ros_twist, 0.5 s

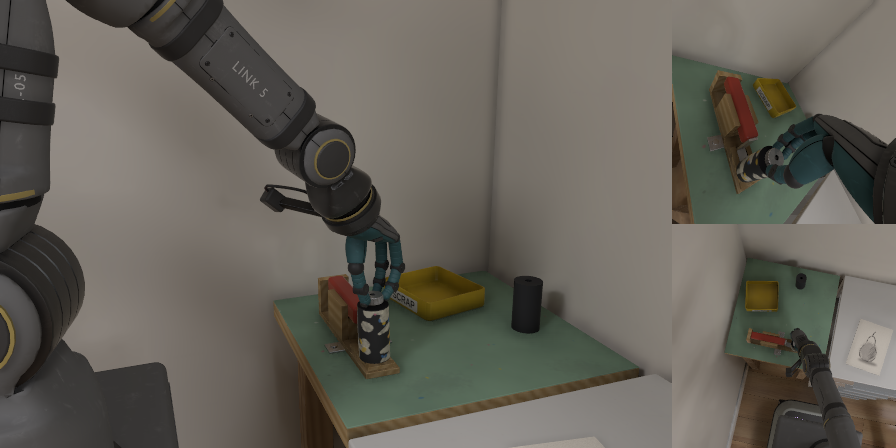R 422 175 99, 0 -1 -100, 87 49 -1, 18, tips 13 23 104, 21 54 106, 5 53 105. Base. Camera 166 -474 388, 30 91 -28, 95 -31 -2

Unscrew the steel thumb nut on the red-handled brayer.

twist: {linear: {x: 0.001, y: 0.003, z: 0.002}, angular: {x: 0.01, y: -0.01, z: 1.26}}
gripper: {position: 0.002}
thumb: {thumb_x: 0.000, thumb_y: 0.000, thumb_z: 0.000}
index: {index_x: 0.000, index_y: 0.000, index_z: 0.000}
middle: {middle_x: 0.000, middle_y: 0.000, middle_z: 0.000}
cmd_vel: {linear: {x: 0.000, y: 0.000}, angular: {z: 0.000}}
